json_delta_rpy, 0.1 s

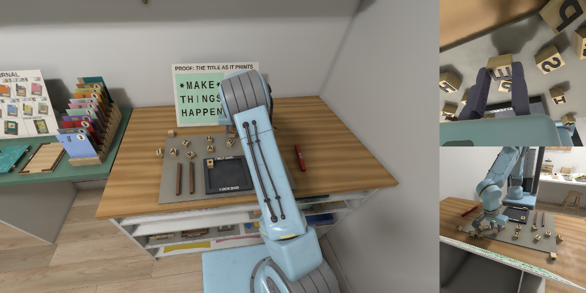R 645 28 52, 1 0 -100, -14 -99 0, 29. Camera 20 175 621, 68 -8 -72, -12 -99 0

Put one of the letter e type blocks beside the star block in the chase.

{"arm": {"position": {"x": -8.0, "y": 5.8, "z": 8.9}, "rotation": {"roll": 0.0, "pitch": 0.0, "yaw": 5.2}, "grip": 0.00}}
